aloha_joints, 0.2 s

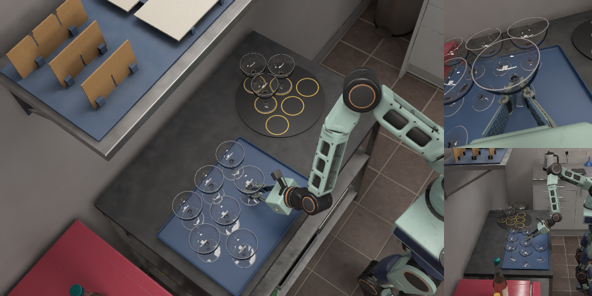R joints -12 58 40 124 38 -64 143, 497 339 57, 76 22 -61, 27 -96 0, 8. Torso joints 434. Camera -47 771 1623, 41 -26 -88, -67 -73 -9
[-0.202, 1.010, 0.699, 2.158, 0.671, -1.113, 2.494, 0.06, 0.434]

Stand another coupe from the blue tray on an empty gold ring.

[-0.172, 0.929, 0.739, 2.227, 0.756, -1.134, 2.509, 0.04, 0.434]
